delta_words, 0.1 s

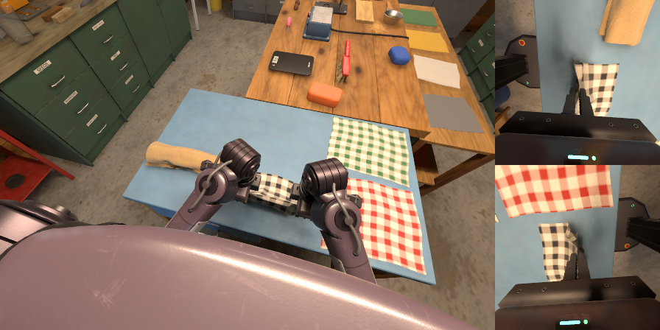R 154 555 199, 2 100 8, -27 9 -96, 2. L -10 557 244, 2 100 9, 26 -9 96, 7. Base. Camera 1518, 0 86 52, 100 0 0

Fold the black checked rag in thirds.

R left 5 near 16 tipaway 0 close 2 L left 4 down 1 near 16 tipaway 0 close 2 B500500500
